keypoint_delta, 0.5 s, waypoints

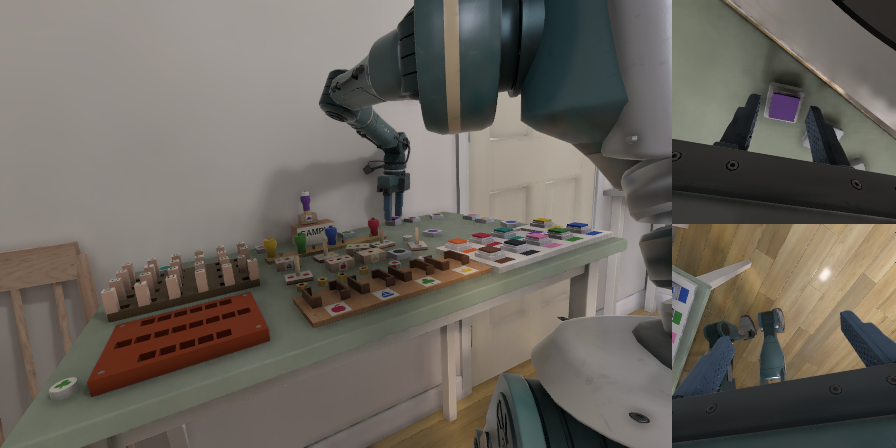R 717 -25 522, 0 100 0, 93 0 -36, 110. L 158 178 942, -7 100 6, 67 0 74, 48. Base. Camera 211, -2 20 98, 100 10 0

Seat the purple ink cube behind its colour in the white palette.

L500512500500499501500499501 B500500500
